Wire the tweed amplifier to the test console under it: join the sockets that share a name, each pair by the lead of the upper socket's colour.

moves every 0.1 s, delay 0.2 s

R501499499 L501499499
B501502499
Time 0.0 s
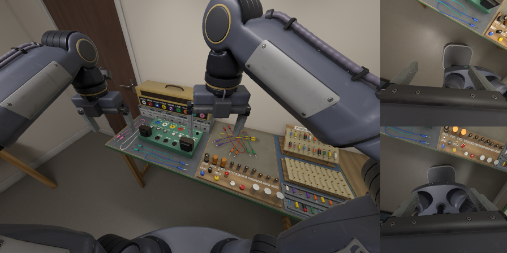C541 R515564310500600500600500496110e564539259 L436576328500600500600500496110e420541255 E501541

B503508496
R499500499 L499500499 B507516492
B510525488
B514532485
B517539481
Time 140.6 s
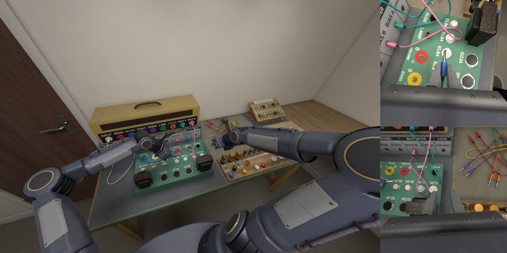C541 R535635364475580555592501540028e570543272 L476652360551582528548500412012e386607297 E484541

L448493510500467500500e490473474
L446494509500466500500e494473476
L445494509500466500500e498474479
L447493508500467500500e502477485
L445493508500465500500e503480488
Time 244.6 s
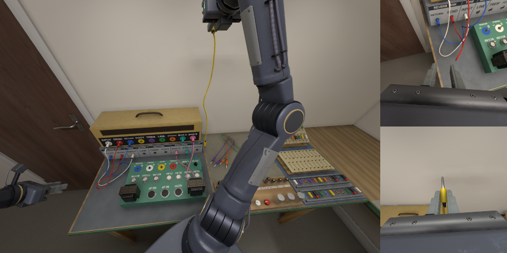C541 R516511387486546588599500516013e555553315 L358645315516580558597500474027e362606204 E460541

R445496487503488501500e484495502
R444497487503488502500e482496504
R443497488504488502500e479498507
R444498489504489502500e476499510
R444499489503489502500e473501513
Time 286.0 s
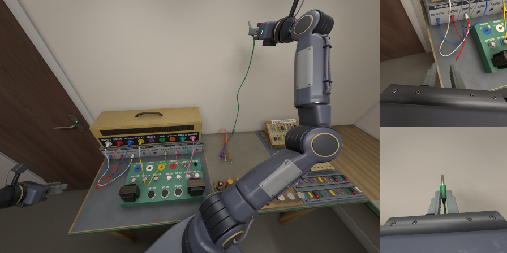C541 R565516412471510595596500529012e582569306 L358645314515580558597500475027e361608204 E460541

hold
hold
hold
hold
hold
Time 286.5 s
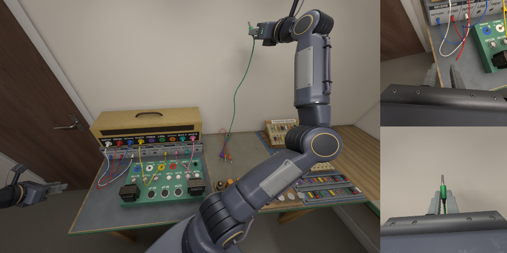C541 R565516412471510595596500529012e582569306 L358645314515580558597500475027e361608204 E460541

hold
hold
hold
hold
hold
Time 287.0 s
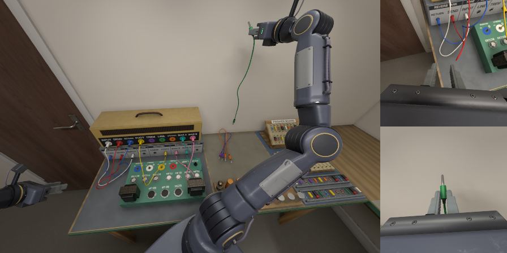C541 R565516412471510595596500529012e582569306 L358645314515580558597500475027e361608204 E460541

hold
hold
hold
hold
hold
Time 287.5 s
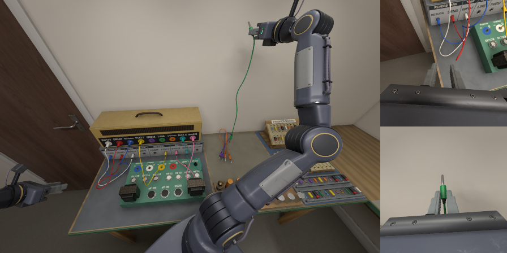C541 R565516412471510595596500529012e582569306 L358645314515580558597500475027e361608204 E460541

hold
hold
hold
hold
hold
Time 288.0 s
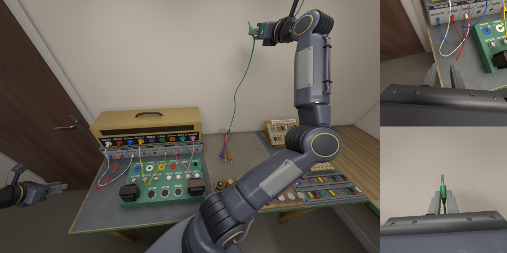C541 R565516412471510595596500529012e582569306 L358645314515580558597500475027e361608204 E460541

hold
hold
hold
hold
hold
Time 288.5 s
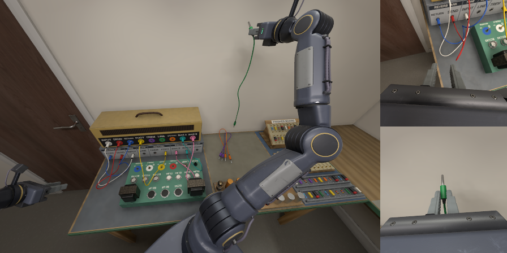C541 R565516412471510595596500529012e582569306 L358645314515580558597500475027e361608204 E460541

hold
hold
hold
hold
hold
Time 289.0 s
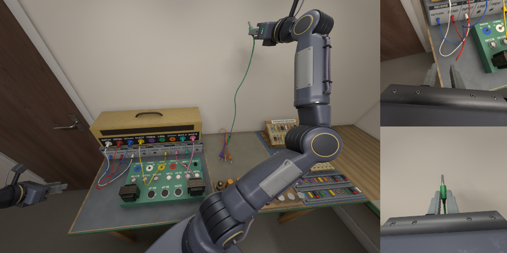C541 R565516412471510595596500529012e582569306 L358645314515580558597500475027e361608204 E460541

hold
hold
hold
hold
hold
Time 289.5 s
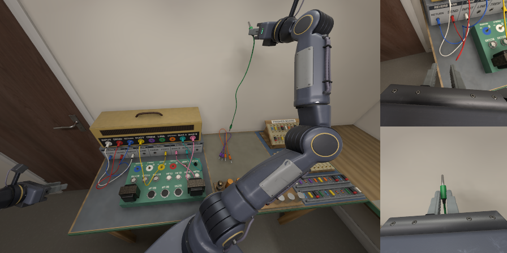C541 R565516412471510595596500529012e582569306 L358645314515580558597500475027e361608204 E460541

hold
hold
hold
hold
hold
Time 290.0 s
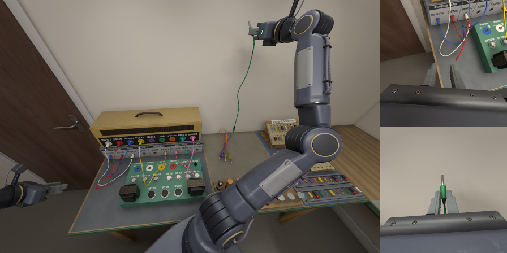C541 R565516412471510595596500529012e582569306 L358645314515580558597500475027e361608204 E460541

hold
hold
hold
hold
hold
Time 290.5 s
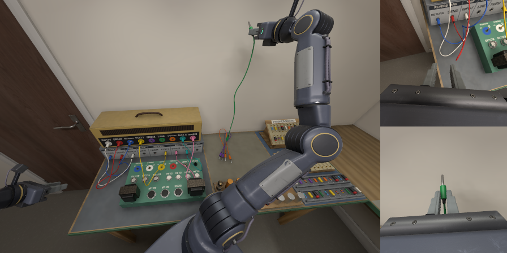C541 R565516412471510595596500529012e582569306 L358645314515580558597500475027e361608204 E460541

hold
hold
hold
hold
hold
